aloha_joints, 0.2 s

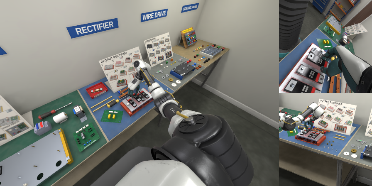R joints 36 30 68 67 -109 -89, 479 -357 100, 0 5 -100, 0 100 5, 23, tips 15 28 124, 24 65 126, 6 65 125, -10 42 56, -22 42 51. Torso joints 447. Base. Head -40 48. Camera 53 -57 698, 51 -43 -74, -64 -77 0
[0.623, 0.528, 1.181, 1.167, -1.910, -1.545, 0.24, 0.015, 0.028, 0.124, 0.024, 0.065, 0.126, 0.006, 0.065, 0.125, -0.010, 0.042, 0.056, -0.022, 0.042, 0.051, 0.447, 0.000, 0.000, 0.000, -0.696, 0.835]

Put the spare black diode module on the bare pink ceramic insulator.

[0.640, 0.522, 1.149, 1.157, -1.918, -1.553, 0.08, 0.017, 0.048, 0.118, 0.023, 0.054, 0.123, 0.005, 0.056, 0.122, -0.011, 0.043, 0.056, -0.022, 0.041, 0.051, 0.447, 0.000, 0.000, 0.000, -0.697, 0.835]
